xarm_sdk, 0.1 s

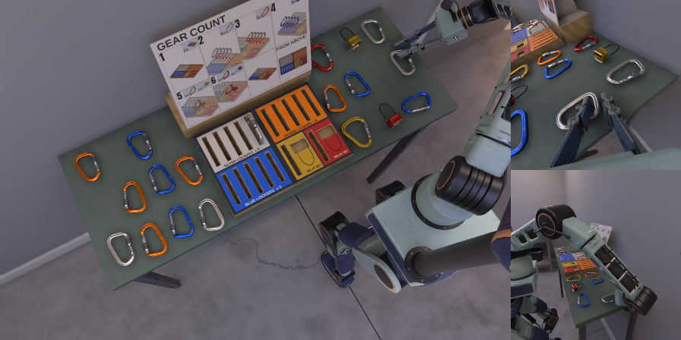R 504 -264 24, 28 70 -66, 92 -38 -1, 24. Base. Camera 33 536 1143, 28 -15 -95, -48 -88 0
arm.set_servo_cartesian([503.9, -264.2, 23.7, -179.2, -49.0, 67.0])
arm.set_gripper_position(148)
base.move(0.0, 0.0, 0.0)

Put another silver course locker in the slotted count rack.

arm.set_gripper_position(0)
base.move(0.0, 0.1, 0.0)
